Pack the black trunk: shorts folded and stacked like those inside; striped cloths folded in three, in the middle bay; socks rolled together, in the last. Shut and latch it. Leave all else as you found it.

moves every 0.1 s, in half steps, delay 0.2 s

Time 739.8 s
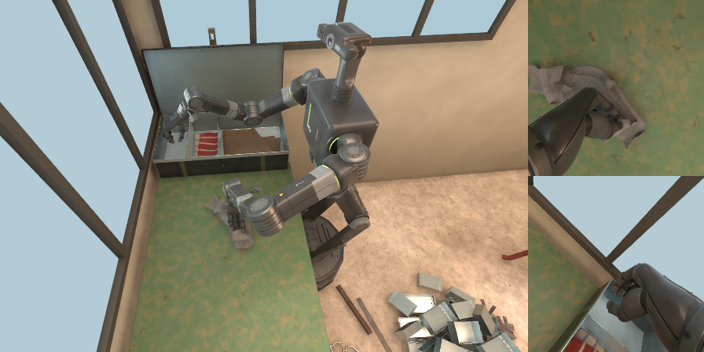C550 R400721486493600498405493470017t515531624i521563625m504563625r487563622l473565610e485714525 L475777404516565426513424436000t514460625i522448626m505447625r488453622l472451609e500686367

L503500500500500500500
hold
hold
hold
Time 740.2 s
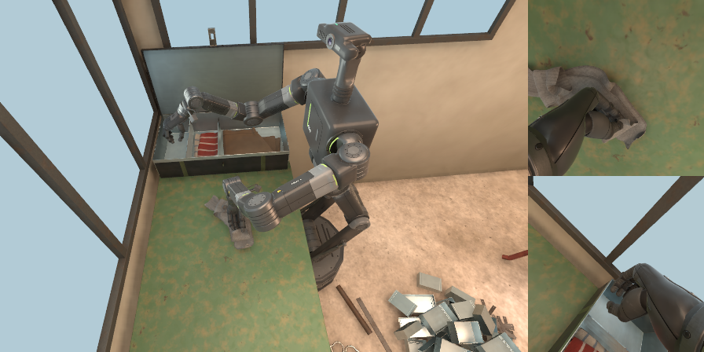C550 R400721486493600498405493470017t515531624i521563625m504563625r487563622l473565610e485714525 L475778405516561423512421440000t514460625i522448626m505447625r488453622l472451609e499687370

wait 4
Lt506461478
Lt505471486i498517493m500506497r499496500l500497501
Lt502492496i499501498m499497499r500492500l499491501
Lt502507499i501489500m499491500r500489500l500485501
Lt503509500i503491499m499491501r501492499l500491500
Lt502511501i502489499m500492501r500491500l501495499
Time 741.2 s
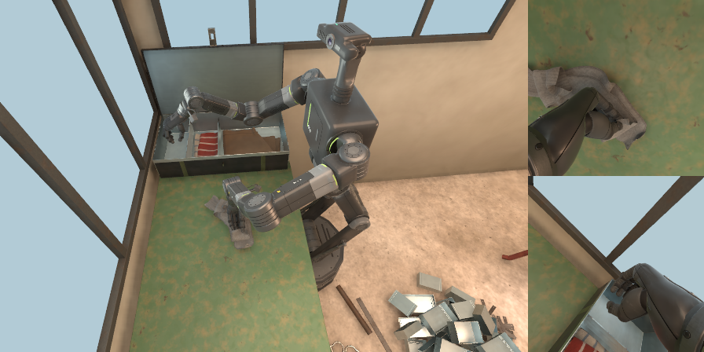C550 R400721486493600498405493470017t515531624i521563625m504563625r487563622l473565610e485714525 L475778405516562423512421440000t512461624i518447626m505446625r487449621l472447610e499687370

Lt500505501i500496500l501497499
Li500499500
Lt500499500m500496501
L501498498t500499500
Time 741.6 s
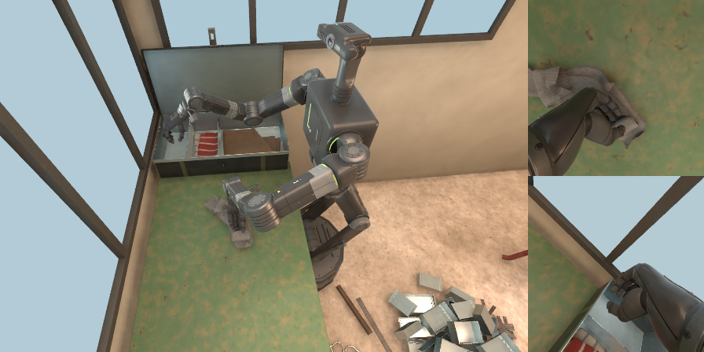C550 R400721486493600498405493470017t515531624i521563625m504563625r487563622l473565610e485714525 L475778405516562423513421440018t515470624i522436625m504438625r488438621l472437609e499687370

L501496498
L502494501
L502494504
L501494506
L500492510m500499501
